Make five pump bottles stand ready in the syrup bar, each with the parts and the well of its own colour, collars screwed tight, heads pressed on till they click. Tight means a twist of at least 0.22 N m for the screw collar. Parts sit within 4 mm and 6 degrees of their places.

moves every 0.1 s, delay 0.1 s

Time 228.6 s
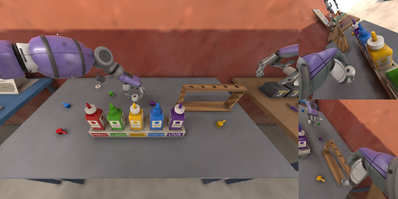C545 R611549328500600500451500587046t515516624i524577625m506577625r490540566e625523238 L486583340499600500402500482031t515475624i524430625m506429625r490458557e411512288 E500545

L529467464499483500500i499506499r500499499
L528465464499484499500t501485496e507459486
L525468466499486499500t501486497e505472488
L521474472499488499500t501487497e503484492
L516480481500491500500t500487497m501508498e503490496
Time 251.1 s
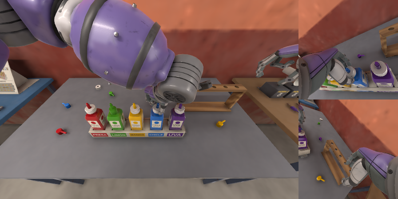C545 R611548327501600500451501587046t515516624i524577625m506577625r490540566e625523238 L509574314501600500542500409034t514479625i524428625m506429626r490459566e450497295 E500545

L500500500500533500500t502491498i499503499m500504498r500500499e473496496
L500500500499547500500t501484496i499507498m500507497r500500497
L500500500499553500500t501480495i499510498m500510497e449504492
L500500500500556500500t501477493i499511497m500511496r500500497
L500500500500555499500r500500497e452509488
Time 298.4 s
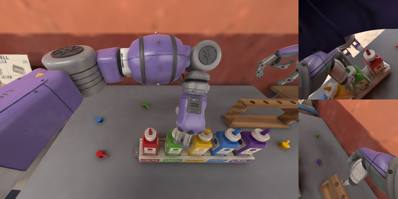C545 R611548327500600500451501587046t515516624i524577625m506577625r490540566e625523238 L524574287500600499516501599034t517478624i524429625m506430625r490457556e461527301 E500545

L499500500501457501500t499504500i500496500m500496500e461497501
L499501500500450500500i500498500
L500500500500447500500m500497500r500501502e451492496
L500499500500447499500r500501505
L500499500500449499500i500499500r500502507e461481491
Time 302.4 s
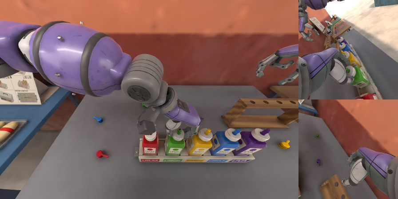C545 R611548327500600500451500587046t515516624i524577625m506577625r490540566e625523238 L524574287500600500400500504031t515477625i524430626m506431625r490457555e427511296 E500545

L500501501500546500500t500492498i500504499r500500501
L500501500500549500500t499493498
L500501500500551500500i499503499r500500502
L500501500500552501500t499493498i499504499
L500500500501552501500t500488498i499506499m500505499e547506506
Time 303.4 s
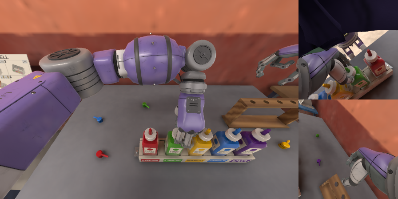C545 R611548327500600500451501587046t515516624i524577625m506577625r490540566e625523238 L524574287501600499514501599032t516477624i524430625m506431625r490457556e459529301 E500545

L500500500501484501500t499502500i500497500m500497500
L499501500500464501500t499502500i500497500m500497500e469499502
L499500500500454500500t499503500i500496500m500496500
L499500501500449500500e454495498
L500499500500448500500t500502500m500498500r500501503
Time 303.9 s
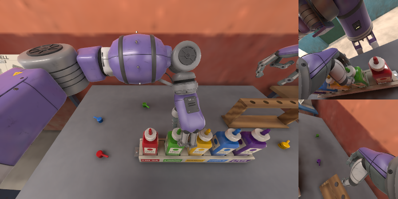C545 R611548327500600500451500587046t515516624i524577625m506577625r490540566e625523238 L524574287499600500458500591041t515481624i524425625m506425625r490457558e445526301 E500545

L500499500500448500500r500501505e457483492
L500500500500450499500r500501505
L499500500500453499500r500501505e472470489
L499500500500454499500r500501504
L500499500500458499500
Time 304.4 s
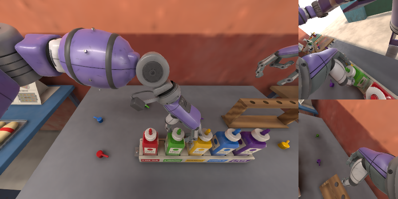C545 R611548327500600500451501587046t515516624i524577625m506577625r490540566e625523238 L524574287499600500406499533042t515482624i524424625m506425625r490459564e431517298 E500545

L500499499500462499500r500501501e499469491
L500500498500465500500e500495499
L500500499500460500500e502521507
L500500501500454500500
L501499501500450499500
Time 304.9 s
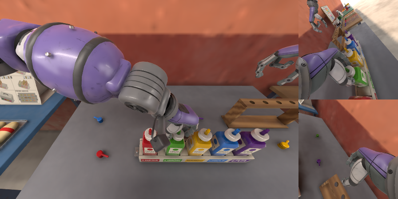C545 R611548327500600500451501587046t515516624i524577625m506577625r490540566e625523238 L524575287499600499410499455043t515482624i524424625m506425625r490460566e431512297 E500545

L502499501501448500500
L501500500501448500500e552494507
L500500500501448501500e557489503
L500500500500448501500e558489498
L500500500500448501500t500499500i500501500m500501500
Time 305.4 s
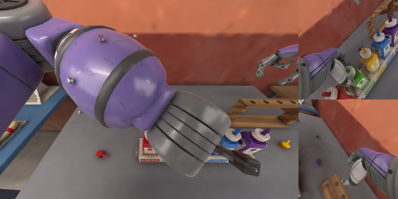C545 R611548327501600500451501587046t515516624i524577625m506577625r490540566e625523238 L524574287501600499473500404043t515482624i524424625m506425625r490460566e450509299 E500545

L500500500501455501500t500495500i500505500m500505500e543510498
L499500499500466502500
L499500499500487502500t500495500i500505500m500505500
L500500500500509501500t500498500i500501500m500501500
L500501500500529500500t501488497i499505499m500506498r500500498e477487501
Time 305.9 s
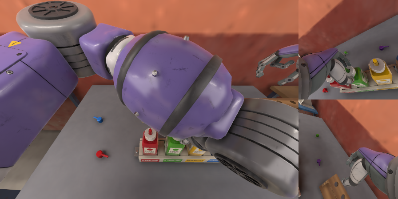C545 R611548327500600500451500587046t515516624i524577625m506577625r490540566e625523238 L524574287500600500523500403033t515478625i524430625m506429626r490460566e466511298 E500545

L500501500500543500500t502479494i499509497m500510496r500500497
L499500500500550500500t501476493i498511497m500511496r500500497e452493501
L499500500500553500500t501476493i499512497m500513496r500500497
L499500500500552500500t500477493m500512496r500500497e444504497
L499500500500552500500t500478494i499510498r500500497
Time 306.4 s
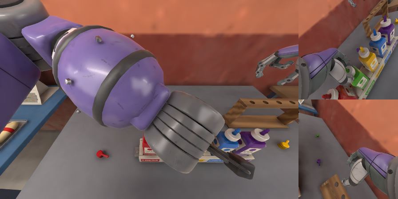C545 R611548327500600500451500587046t515516624i524577625m506577625r490540566e625523238 L524575287500600500449500414029t516476624i524432625m506430625r490460562e449509299 E500545

L499500501500551500500t500480494i498509498m500510497r500500497
L499500501499549500500t500482495i498508498m500509497r500499497e465503492
Re499499501 L499500501499545499500t499484496i499507499
L500500501499542499500t499485497m499508498r500499498
L501500501500539499500t499486497i499506499r500499499
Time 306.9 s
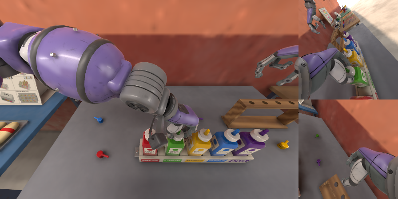C545 R611549327500600500451501587046t515516624i524577625m506577625r490540566e625523238 L524575287499600500402499482030t516476624i524431625m507430625r490459558e429510296 E500545

L501500502500541499500t498487497m500507498r500499499e502537507
L500500502499543500500t498488497i499505499m500506498r500499499
L500500500499547500500t498489497i500504499m500505498r500499499
L501500500500550500500t498490498
L501501500499553500500i500504499
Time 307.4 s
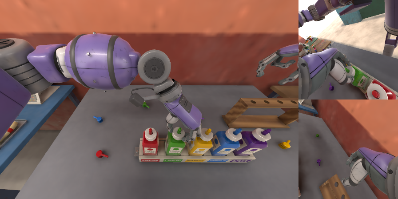C545 R611547327501600500451501587046t515516624i524577625m506577625r490540566e625523238 L524574287500600501423499564031t515476624i524431625m506430625r490457556e435527300 E500545

L501500500499552500500t498489497m500506498e545511507
L501500500499553500500t499487497i499505499
L501500500500553500500e550495502
L501500499500547500500t499494499i500502499m500503499
L501500499500537500500t500501500i501500500m500501500e534490498
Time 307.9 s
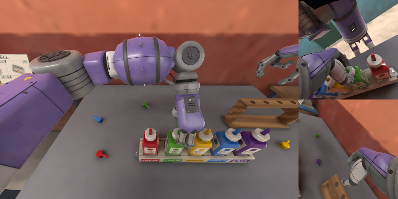C545 R611548327501600500451500587046t515516624i524577625m506577625r490540566e625523238 L524574287500600500502500600031t515476624i524431625m506430625r490457556e457529302 E500545

L501500500500524501500i500499500m500499500
L500500500500511501500t500501500i500498500m500498500
Lt499502500i500498500m500497500
L500500499500501500500t499503500i500497500m500497500
Lt499504500i500497500m500497500
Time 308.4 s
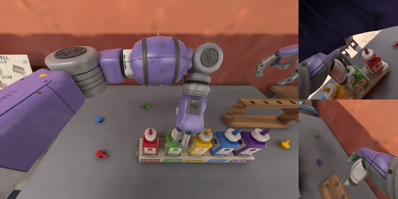C545 R611548327500600500451501587046t515516624i524577625m506577625r490540566e625523238 L524575287500600500524500597037t515480624i524428625m506427625r490457556e463528301 E500545

L501500500500499500500i500497500r500501502
L500500500500491500500i500498500r500501505e492496501
L500500500500480500500r500501506
L499499500500466500500i499499500r500501506
L500499500500455499500r500501505e460499501
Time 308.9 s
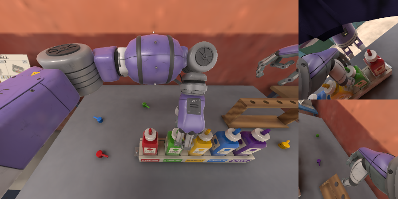C545 R611548327500600500451500587046t515516624i524577625m506577625r490540566e625523238 L524574287499600500496500600042t515482624i524425625m506425625r490459562e456527302 E500545

L500500501500450499500r500501504
L499500501500448500500e452490495
L499500500500448500500
L500500500500449499500
L500500500500452499500e469474490
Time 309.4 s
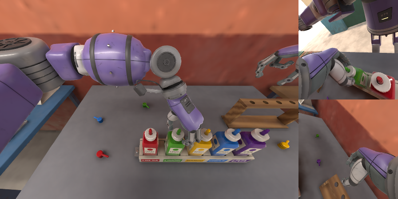C545 R611548327500600500451500587046t515516624i524577625m506577625r490540566e625523238 L524575287499600501424498565043t515483624i523424625m506425625r490460566e438523300 E500545

Re500501500 L500499500500457499500e481460488
L500499499500459499500e492453487
L500498499500462499500
L499502498499465499500e500483495
L500501499500463500500e500511504
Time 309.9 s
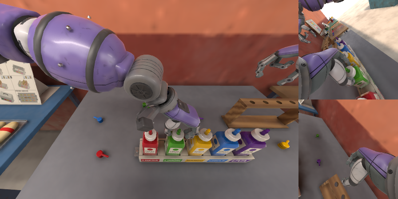C545 R611548327500600500451500587046t515516624i524577625m506577625r490540566e625523238 L524575287499600500400499496043t515483624i523424625m506425625r490460566e430504295 E500545

L500500501500457500500e508522509
L501499502500452499500
L502499501501448499500
L501500500501448500500e548496508
L501500500500448500500
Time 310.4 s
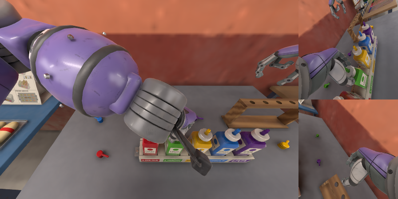C545 R611548327501600500451501587046t515516624i524577625m506577625r490540566e625523238 L524575287501600499441500420043t515483624i523424625m506425625r490460566e442509299 E500545

L500500500500447501500e558494501
L500500500500448501500
L500500500501451502500t500495500i500504500m500504500
L500501499500460502500m500505500e537503496
L500500499500477501500t500495500i500504500
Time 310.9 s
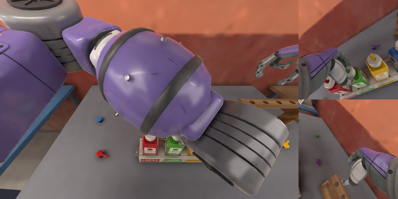C545 R611548327500600500451501587046t515516624i524577625m506577625r490540566e625523238 L524575287501600500523499403036t515479624i523427625m506428625r490460566e466509298 E500545

L499500500500501501500t500496500i500504500m500504500
L499500500500521501500t501492499m500503499r500500499
L499500500500538501500t502481495i499508498m500508497r500500497
L499500500500548500500t502471490i499512496m500513495
L499500500500551500500i499513496r500500497e446500502
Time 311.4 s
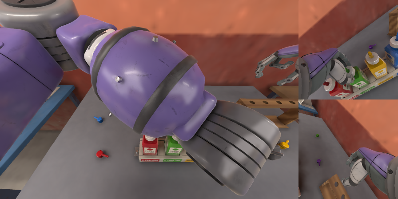C545 R611548327500600500451500587046t515516624i524577625m506577625r490540566e625523238 L524575287500600500491500400031t516476624i523430625m506430625r490460564e461508299 E500545

L499500500500551500500t500472491i499515497m500515495r500500497
L500500500500552500500i498514497e446504495
L500500500500549500500r500500497
L499500501500541499500t501472490
L500500501499535499500r500499497
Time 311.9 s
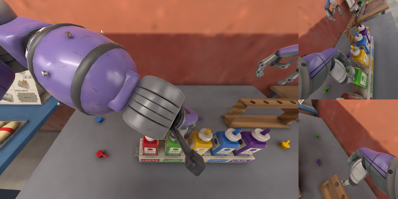C545 R611548327500600500451500587046t515516624i524577625m506577625r490540566e625523238 L524575287499600501417500444029t516475624i524431625m506430625r490460560e436509298 E500545

L500500501499531500500e484497495
L500500501499531500500
L500500501500531500500t500472490r500499499
L500500501500530499500
L501500501499531500500
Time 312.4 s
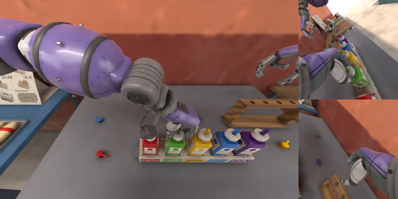C545 R611548327500600500451500587046t515516624i524577625m506577625r490540566e625523238 L524575287499600501400500497029t516475624i524431625m506430625r490458557e428510296 E500545

L501500501499531500500r499499499
L501500500499531500500
L501500500500531500500
L500500499500532500500t494472490i499514496m500512495
L500500499500532500500t491472490
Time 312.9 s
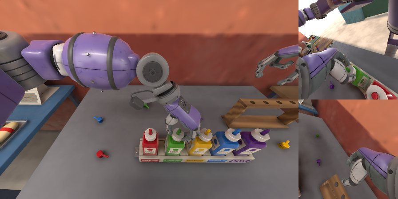C545 R611548327500600500451501587046t515516624i524577625m506577625r490540566e625523238 L524575287500600501413500549028t523475624i523430625m505433625r489457556e430520298 E500545

L500499499500531501500e523511506
L500499498500531501500t487473491i499515496
L500500498500532501500
L499500498500533500500t484473490i499516495m502510496e529504504
L498500498500533500500t482473489
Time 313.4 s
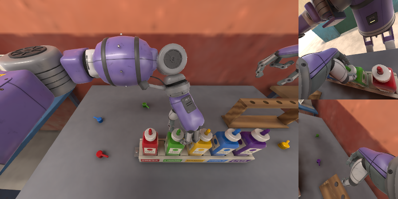C545 R611548327500600500451501587046t515516624i524577625m506577625r490540566e625523238 L524575287500600500451500587027t525474624i524430625m504434624r489457556e442527301 E500545

L500499500500532501500t481473489i498514496
L501500500500532501500
L501500501501532500500t484477491i499507498m501516494e530497499
L502500500501532500500t488479492i500501500m500521492
L505500499501527500500t501478492i499503499m499518494
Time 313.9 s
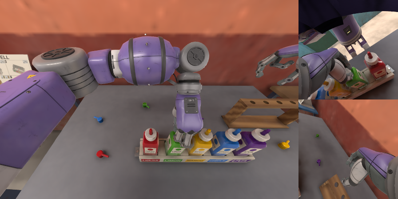C545 R611548327501600500451501587046t515516624i524577625m506577625r490540566e626523238 L523575287500600500510500599013t517465622i523443622m507432625r489457556e459528301 E500545

L506500498500515500500t501481493i499504500
Lt499484494i500502500m499514495
L504500499501501500500t495490497i500499501m500512496
Lt494497499i501498501m500510497
L501500500500499500500t493500501i501497502m500508498
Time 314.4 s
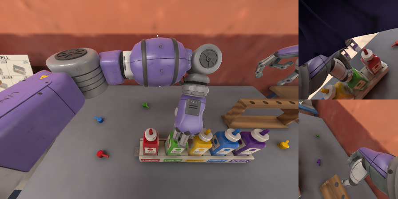C545 R611549327501600500451501587046t515516624i524577625m506577625r490540566e626523238 L524575287500600500525500597004t524458621i522444623m506434625r489457556e463528301 E500545

hold
Lt493498500i500500501m500509498
Lt494496499m500509497
L501500500500500500500i500502499m500510497
Lt494495499i500502499
hold
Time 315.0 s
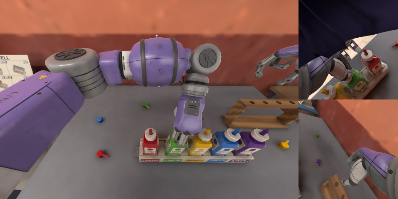C545 R611549327500600500451500587046t515516624i524577625m506577625r490540566e625523238 L523575287500600499525501597004t523460622i523445623m507437626r489457556e462529301 E500545

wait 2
Lt493501500i500496501m499504498r501501502
Lt493514501i501486502m499494499r501502506
Lt493523502i501479502m500486499r500502506
Lt492524502i500482501m500485500r500501506
Lt492522501i500490500m500491500r500501505
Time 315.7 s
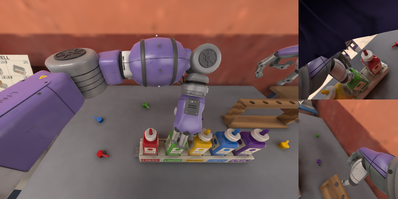C545 R611549327500600500451500587046t515516624i524577625m506577625r490540566e625523238 L523575287500600499525501597031t519474624i524428625m506427625r490459562e462529301 E500545

Lt495513500
Lt499502500
Lt501497500
Lt502495500
hold
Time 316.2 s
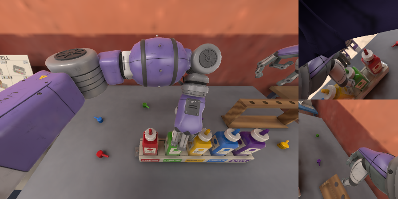C545 R611549327500600500451500587046t515516624i524577625m506577625r490540566e625523238 L523575287500600499524501597049t514486624i524422625m506422625r490460566e462529301 E500545

hold
L503501501501495500500t500498500i500501500m500501500
L506501501502491500500t500496500i500502500m500502500
L506501501501489499500t500499500i500501500m500501500
L504501501501486499500
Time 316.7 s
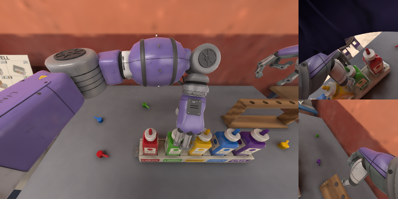C545 R611549327500600500451500587046t515516624i524577625m506577625r490540566e625523238 L525575287500600501516499599045t515483624i524423625m506423625r490460566e461529301 E500545

L501501501500475500500e480500502
L500500500500464500500
L499499500500457500500
L500499500500458499500e462495498
L500500500500464499500
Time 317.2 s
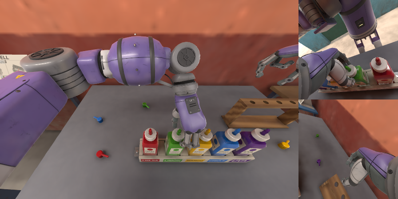C545 R611548327500600500451500587046t515516624i524577625m506577625r490540566e625523238 L525575287499600501461498592045t515484624i524423625m506423625r490460566e450529302 E500545

L500500500500474499500
L500500500499485499500
hold
hold
Lt500498500i500503500m500502500
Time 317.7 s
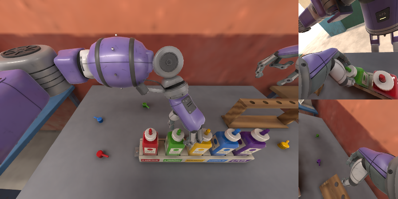C545 R611548327500600500451500587046t515516624i524577625m506577625r490540566e625523238 L525575287500600501434499575045t515484624i524423625m506423625r490460566e439527301 E500545

Lt500492500i500508500m500508500
Lt500488500i500512500m500512500
Lt500489500i500512500m500512500
Lt501495499i499501499m500501499
Lt502480494i498508497m500504497r500499498
Lt504467487i498514494m499510494r500500497
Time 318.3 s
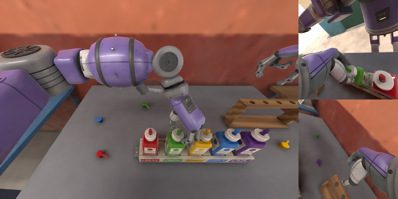C545 R611548327500600500451500587046t515516624i524577625m506577625r490540566e625523238 L525575287500600501434499575031t515478625i524431626m506434626r490460566e439527301 E500545

Lt504465486i498518494m499513494r500500497
Lt503472490i498519495m500513495r500500497
L500499499500504500500t502477493i498518496m500511497r500500497
L500499499500508500500r500500497
L500500499500510500500t502474491i497518495r500499497
